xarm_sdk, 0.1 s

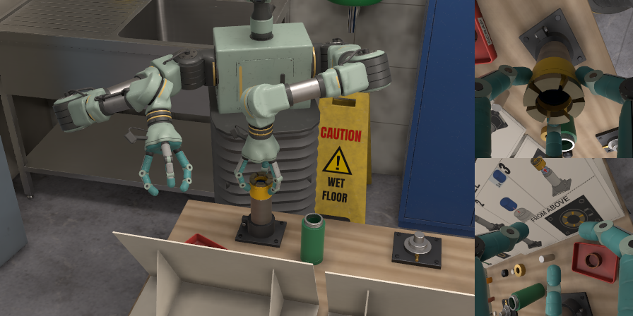R 545 -279 247, 75 10 -66, -65 -13 -75, 61, tips 0 -38 146, 33 19 146, -33 19 146. L 444 -54 161, 0 0 -100, -93 36 0, 52, tips 0 34 146, 29 -18 146, -30 -17 146. Camera 1808 -210 1151, -83 6 -55, 9 100 -2
right.set_servo_cartesian([545.5, -279.0, 246.7, -131.3, -2.1, -80.8])
right.set_gripper_position(363)
right.move_thumb(0.0, -38.4, 146.2)
right.move_index(33.5, 18.9, 146.3)
right.move_middle(-33.0, 19.1, 146.2)
left.set_servo_cartesian([444.3, -54.4, 161.2, -179.9, 0.0, -111.0])
left.set_gripper_position(313)
left.move_thumb(0.0, 34.0, 145.8)
left.move_index(28.7, -17.5, 145.6)
left.move_middle(-30.3, -17.4, 146.3)

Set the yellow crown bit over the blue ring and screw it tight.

right.set_servo_cartesian([545.2, -279.1, 246.9, -131.3, -2.1, -80.8])
right.set_gripper_position(366)
right.move_thumb(0.0, -37.9, 145.9)
right.move_index(33.7, 19.1, 146.4)
right.move_middle(-32.8, 19.3, 146.2)
left.set_servo_cartesian([443.8, -54.2, 162.0, -179.9, 0.0, -103.8])
left.set_gripper_position(309)
left.move_thumb(0.0, 35.6, 145.8)
left.move_index(28.7, -18.0, 145.6)
left.move_middle(-30.9, -17.5, 146.3)
